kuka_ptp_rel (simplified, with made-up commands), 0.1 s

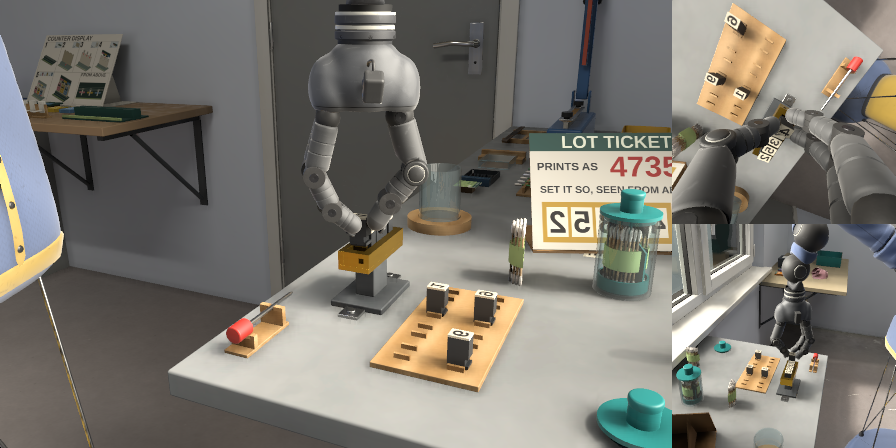R joints 122 15 -108 118 -67 24 3, 587 61 115, -3 0 -100, -99 -17 3, 9, tips 0 -17 176, 15 11 176, -15 18 178. Torso joints 503. Camera 669 -582 311, -16 94 -31, 99 16 -2

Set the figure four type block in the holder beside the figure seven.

PTP_REL {A1 -0.19, A2 -0.02, A3 -0.04, A4 0.01, A5 0.05, A6 -0.10, A7 0.08}
GRIP(0.0)
